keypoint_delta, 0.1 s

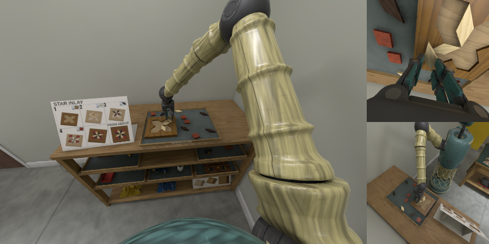R -103 529 745, -1 94 35, -100 1 -6, 28. Camera 611, 0 62 78, 100 0 0

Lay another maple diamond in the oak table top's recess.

R456502497467501500522500502
